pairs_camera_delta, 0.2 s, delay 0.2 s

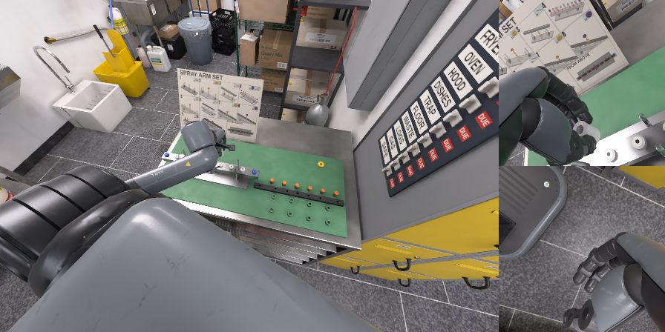R 272 726 626, -40 90 16, 31 -3 95, 32, tips 17 23 124, 26 71 125, 6 71 124, -15 71 121. L -111 -59 700, -1 54 84, -10 84 -54, 13, tips 16 -32 123, 25 -61 124, 6 -62 125, -14 -43 57. Base. Head 31 57. Camera 1620, 0 -54 -84

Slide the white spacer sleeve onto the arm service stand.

R: position x=+0 y=+0 z=+0 grip=-1 thumb thumb_x=+0 thumb_y=+0 thumb_z=+0 index index_x=+0 index_y=+0 index_z=-1 middle middle_x=+0 middle_y=-1 middle_z=+0 ring ring_x=+0 ring_y=+0 ring_z=+0 | L: position x=-60 y=-14 z=-11 rotation rx=+0.3 ry=+4.1 rz=+6.2 grip=-13 thumb thumb_x=+2 thumb_y=-13 thumb_z=-4 index index_x=+0 index_y=+5 index_z=-1 middle middle_x=+0 middle_y=+7 middle_z=-3 ring ring_x=+0 ring_y=+0 ring_z=+0
